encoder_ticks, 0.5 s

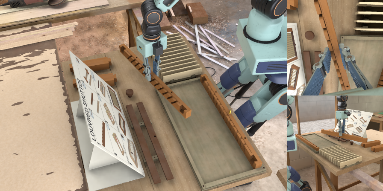R joints -29 31 -16 106 12 44 67, 488 137 118, 0 0 -100, -86 -51 0, 23. Torso joints 338. Camera 548 1135 1056, -2 -69 -73, -100 5 -2
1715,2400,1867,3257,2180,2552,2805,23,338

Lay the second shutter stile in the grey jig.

1718,2362,1928,3305,2128,2527,2632,10,338
